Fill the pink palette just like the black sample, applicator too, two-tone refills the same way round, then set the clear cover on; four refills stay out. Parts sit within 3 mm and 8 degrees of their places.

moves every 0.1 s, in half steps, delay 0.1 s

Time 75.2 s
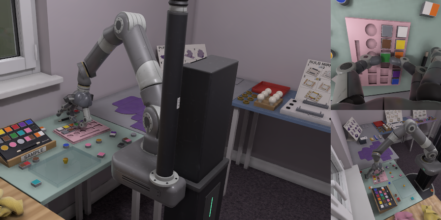C523 R406681617483598491424493565019t500476658i530617662m500519660r470618662e473551569

R499500497502500501500
hold
R500500500
R500502500
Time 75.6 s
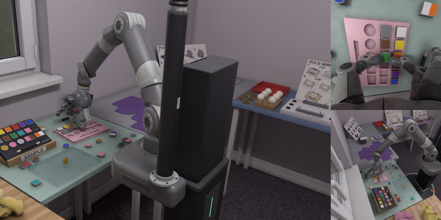C523 R406681617483598492424492565019t500476658i530617662m500519660r470618662e473551569

R500506500
R500510500
R500512500
R500512500
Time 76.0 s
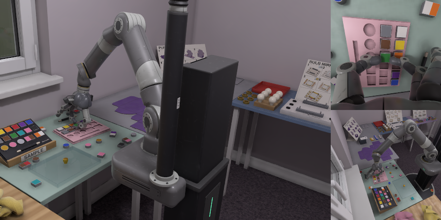C523 R406682617483598492424492564019t500476658i530617662m500519660r470618662e472551569

R500510500
R500510500
R500508500
R500506500m500499500
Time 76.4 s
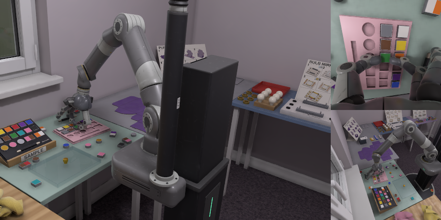C523 R406684617483598492424492564019t500476658i530617662m500519660r470618662e472553570

Rt500501500m500500501
Rt500499500m500502501
Rt500498500m500503500
Ri500501499r500501499
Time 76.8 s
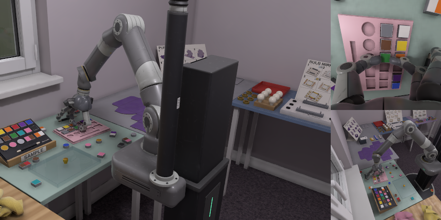C523 R406685617483598492424492565020t500476658i530617662m500519660r470618662e472553570

Rt500499500i500504497r500504497
Ri500505496m500501500r500505496
Rt500501500i500505497r500504497
Ri500504497r500503498
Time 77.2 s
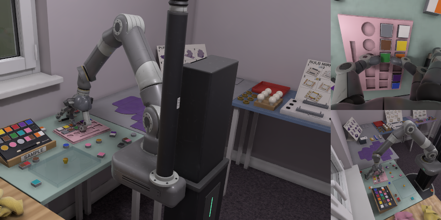C523 R406685617483598492424492565024t500475658i530621660m500522660r470621659e471553570

hold
hold
R502486501
R504472498t500498500m500502500
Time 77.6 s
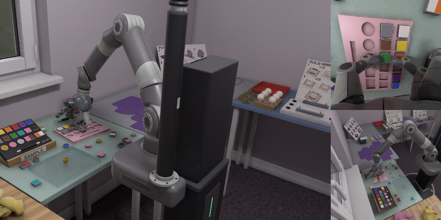C523 R406685617483598492424492565023t500475658i530624657m500522660r470625657e472553570

R511466467
R516466430501500498500
R512468406505498496500
R507474398506498494500
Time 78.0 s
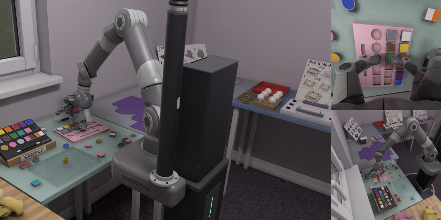C523 R408679610483598493424491564026t500474658i530625657m500524660r470624657e474546564

R502480395504498493500
R496484394505498492500
R491486393505498492500
R490490392505498492500
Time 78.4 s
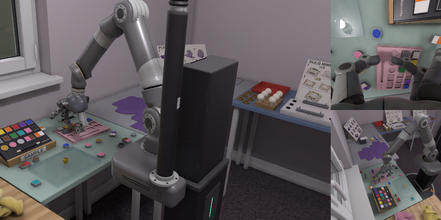C523 R408674587487599498423491563027t500474658i530625657m500524660r470624657e475536547

R490492392507496493500
R487494393507496493500
R485496392508498491500
R484500393508498491500
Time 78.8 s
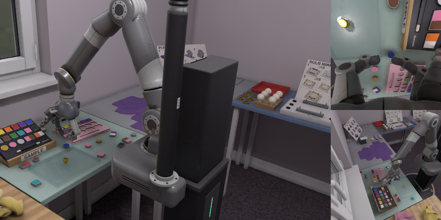C523 R406672563492600503421492561027t500474658i530625657m500524660r470624657e474532533

R484502393507496493500
R484504393507496493500
R483506392507496493500
R481510394507498493500
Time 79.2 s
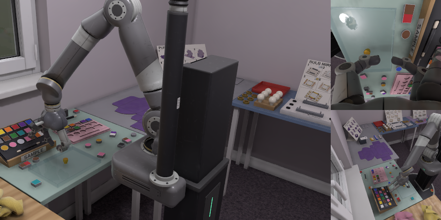C523 R403672540498600509420493559027t500474658i530625657m500524660r470624657e471531522

R480514396509498494500
R482516397508496495500
R484522401506496494500
R486526413505498496500
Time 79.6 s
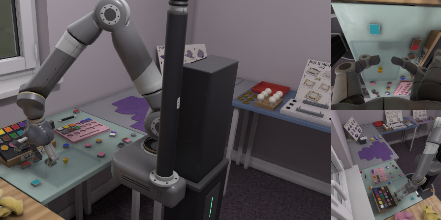C523 R399675517503599515418493557027t500474658i530625657m500524660r470624657e463534512

R489526439
R497520463
R500510486
hold
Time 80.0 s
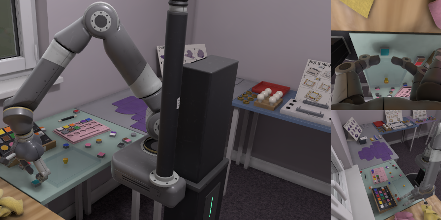C523 R397680502505598518418493556027t500474658i530625657m500524660r470624657e457538506

hold
hold
R500508500
R499516502
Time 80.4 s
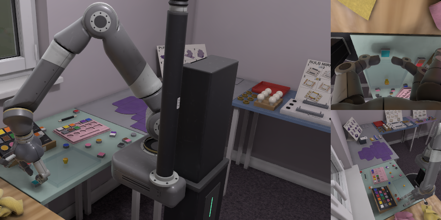C523 R397681502504598518418494556027t500474658i530625657m500524660r470624657e456538506

R499520502501500498500
R501522503
R501518503
R501512503
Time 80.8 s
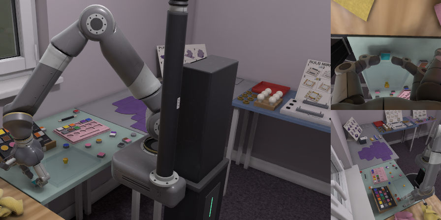C523 R396685502505598518418494556027t500474658i530625657m500524660r470624657e453540505

R502506501
hold
hold
Rt500505500m500496500
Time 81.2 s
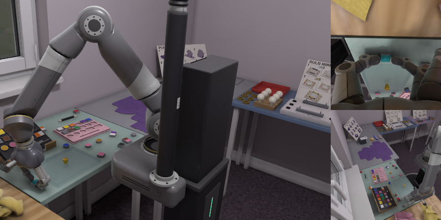C523 R397687502505598518418494556027t500474658i530625657m500524660r470624657e452541505

Rt500506500m500495500
Rm500495500
Rt500504500m500495500
Rt500499499i500499501m500498499
Ri500497503r500498501
